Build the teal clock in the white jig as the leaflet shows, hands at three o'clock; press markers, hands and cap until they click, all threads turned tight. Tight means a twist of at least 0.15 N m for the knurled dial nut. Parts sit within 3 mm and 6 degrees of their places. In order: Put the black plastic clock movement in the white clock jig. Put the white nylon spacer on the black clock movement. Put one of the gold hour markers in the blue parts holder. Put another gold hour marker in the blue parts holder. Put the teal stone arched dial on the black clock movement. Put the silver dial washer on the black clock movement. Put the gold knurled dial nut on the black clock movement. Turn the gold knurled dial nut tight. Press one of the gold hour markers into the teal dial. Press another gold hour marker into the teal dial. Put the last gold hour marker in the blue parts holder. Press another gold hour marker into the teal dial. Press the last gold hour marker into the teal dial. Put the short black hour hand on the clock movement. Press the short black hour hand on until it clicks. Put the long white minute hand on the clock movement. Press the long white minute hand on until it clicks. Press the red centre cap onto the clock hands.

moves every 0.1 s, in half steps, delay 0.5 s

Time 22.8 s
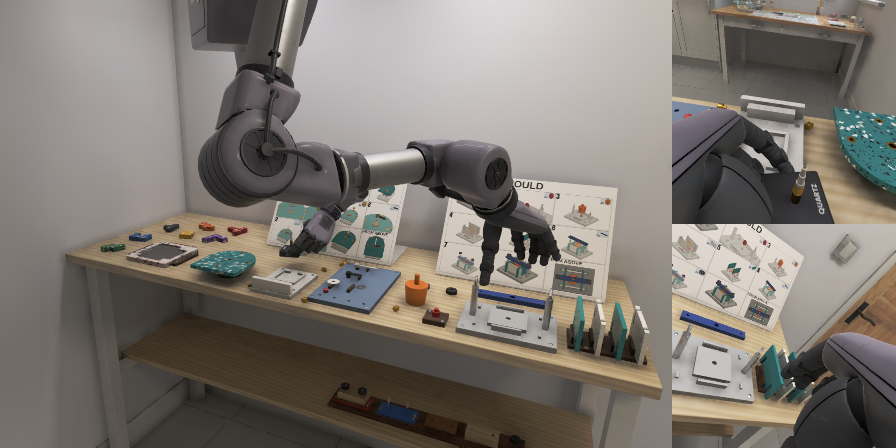C517 R573575436511599508580486559096t515488623i526605624m505606625r484606622l460602603e474525385 L473616565435576503497493600033t514487624i523424626m505455563r488457556l472460551e454537548

L498500480500460500500t506470493l500499499
L498500480500460500500
L498500480499462497500
L498500480499462497500
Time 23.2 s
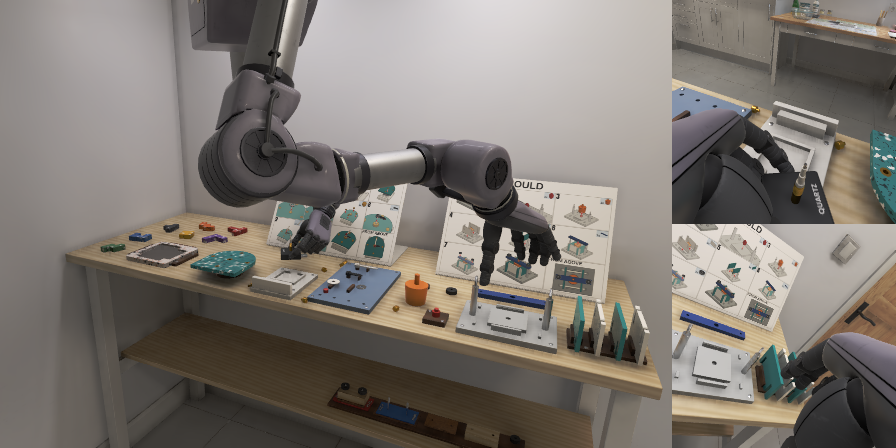C517 R573575435511599508580486559096t515488623i526605624m505606625r484606622l460602603e474525385 L473616560437576485469493595033t514487624i523424626m505455563r488457556l472460551e446537551

L497500482500462500500
L498500480500462500500
L496500479500462500500
L495498478501462498500
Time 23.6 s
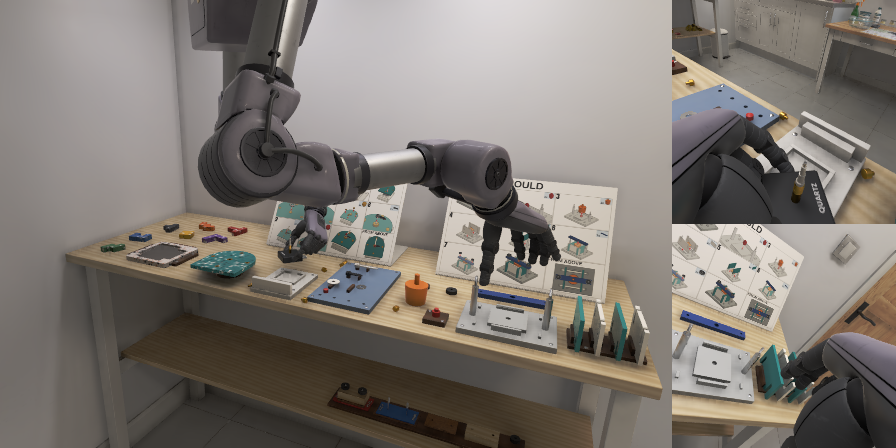C517 R573575435511599508580486559096t515488623i526605624m505606625r484606622l460602603e474525385 L474616555444576468444493582033t515487624i523423626m505455563r488457556l472459551e435535553

L496500479501460498500
L497502477498462499500
L496506479498466499500
L498510485500470500500
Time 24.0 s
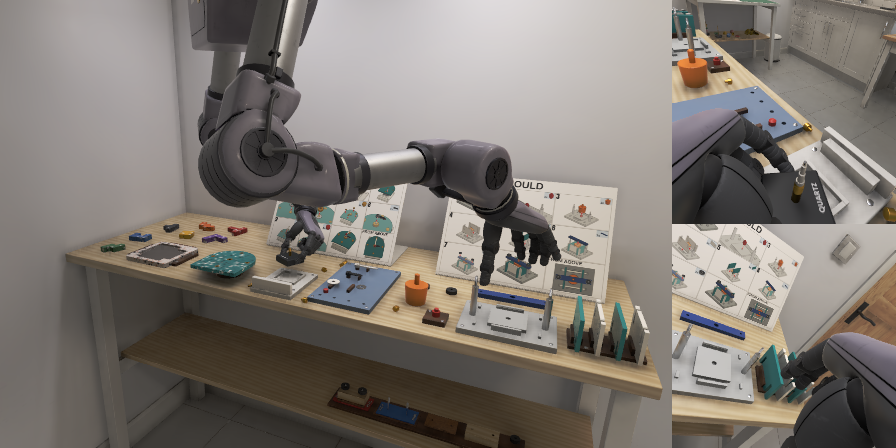C517 R573575435511599508580486559096t515488623i526605624m505606625r484606622l460602603e474525385 L474616550455576454423493563033t515487624i523423626m505455563r488457556l472459551e424532554

L497518489500478500500
L498522492501488498500
L500516496501494498500
hold
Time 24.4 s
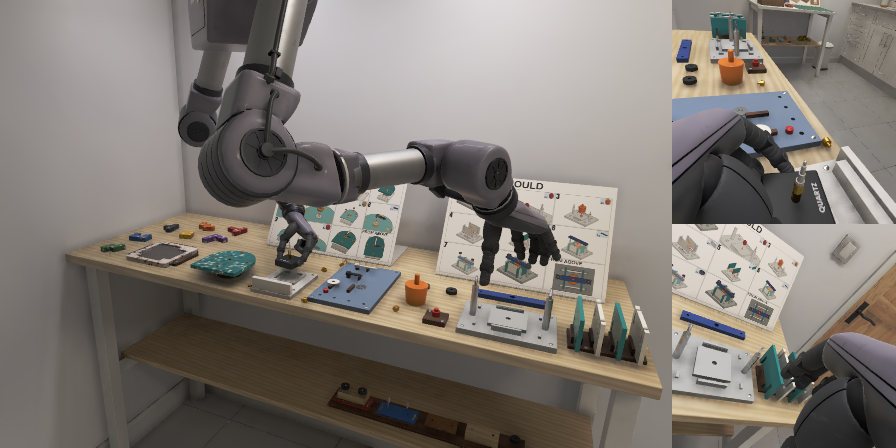C517 R573575435511599508580486559096t515488623i526605624m505606625r484606622l460602603e474525385 L474616545469576443409493540033t515487624i523423626m505455563r488457556l472459551e414529552

hold
hold
L498504499
L497510498
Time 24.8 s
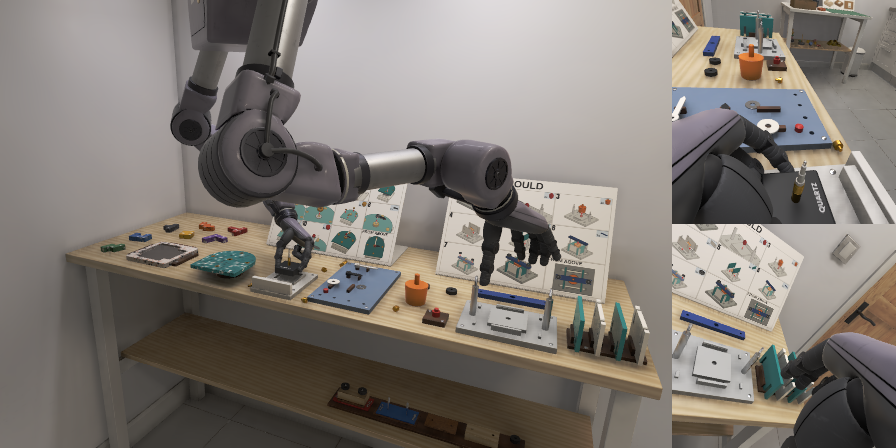C517 R573575435511599508580486559096t515488623i526605624m505606625r484606622l460602603e474525385 L473620543476576440405493529033t515487624i523423626m505455563r488457556l472459551e412528550

L498510496
L498508499
L500508500
L500508500
L500506500
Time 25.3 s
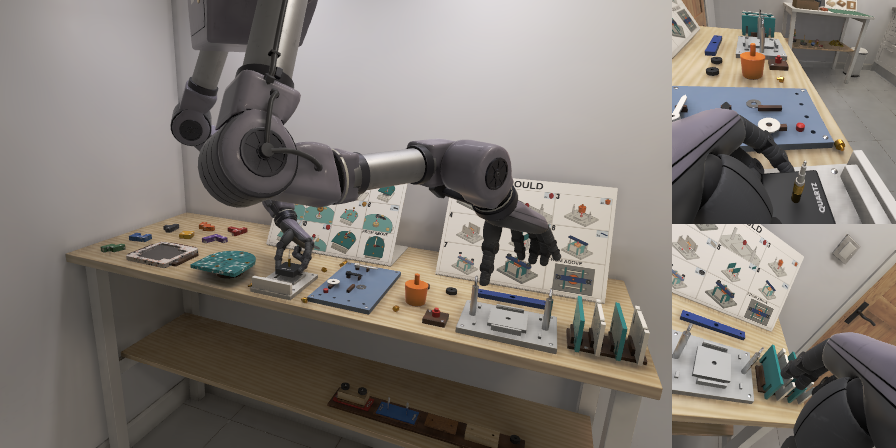C517 R573575435511599508580486559096t515488623i526605624m505606625r484606622l460602603e474525385 L473621543476576440405493529033t515487624i523423626m505455563r488457556l472459551e413529550

hold
L499502502502500501500
hold
hold
